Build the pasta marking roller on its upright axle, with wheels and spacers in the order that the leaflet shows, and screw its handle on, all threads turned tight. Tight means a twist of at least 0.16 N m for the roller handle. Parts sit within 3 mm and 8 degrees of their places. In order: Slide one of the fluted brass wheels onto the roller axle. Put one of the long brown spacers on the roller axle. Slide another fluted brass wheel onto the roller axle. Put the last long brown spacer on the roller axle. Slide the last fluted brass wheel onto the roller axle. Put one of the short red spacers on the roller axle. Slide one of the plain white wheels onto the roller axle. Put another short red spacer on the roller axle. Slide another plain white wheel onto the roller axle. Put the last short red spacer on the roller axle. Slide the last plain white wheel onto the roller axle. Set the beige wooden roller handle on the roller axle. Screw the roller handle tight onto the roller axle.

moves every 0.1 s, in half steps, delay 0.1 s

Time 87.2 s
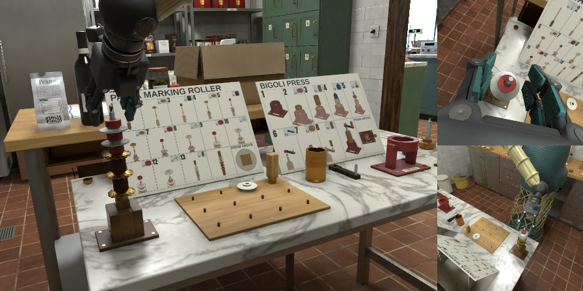C515 R446525421462571560585500553063e572425397

R537486440
R544494441
R553506472
R564518510
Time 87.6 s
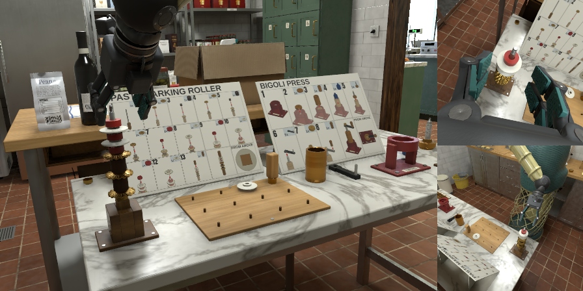C515 R455523409462570560585501553065e576419396

R572530545
R575534567e558508532
R571536574
R568534577501500498500
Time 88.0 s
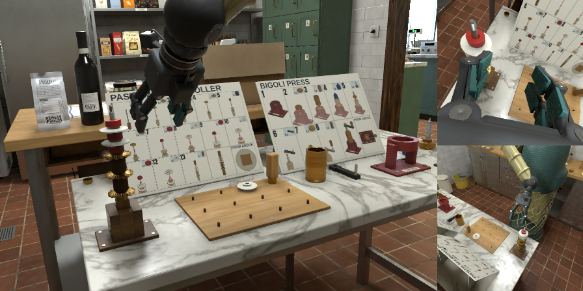C515 R470529420462571560585501553065e588419401

R566534580
R565534582
R564536584
R562536583
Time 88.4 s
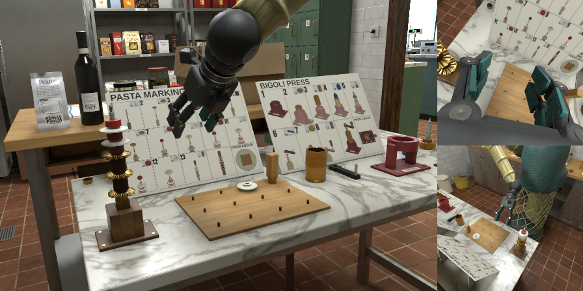C515 R485537438462571560585500553065e601423409

R561538582
R560540579e549530523
R560548579e547534522
R557552576e544540523
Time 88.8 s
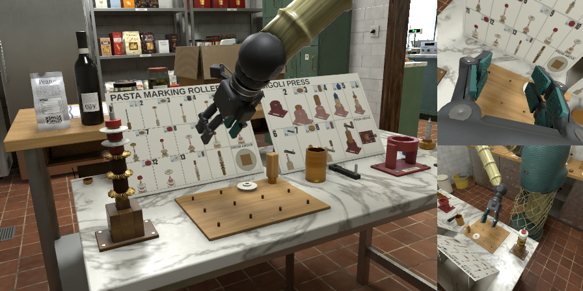C515 R498546456462571560585500553065e613430415

R555560571
R550566566
R542580556
R532586544
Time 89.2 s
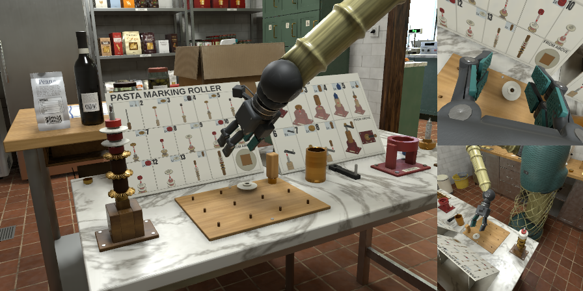C515 R510560471463571560585500553065e622441420

R520574527
R510554511
R502528501
hold
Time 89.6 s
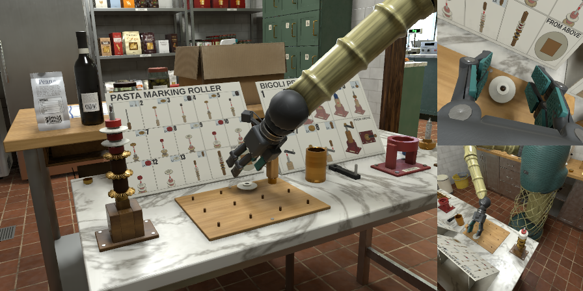C515 R514575477462571560585500553065e625455424

hold
hold
hold
R499516497e495510502
R499534497e493526506
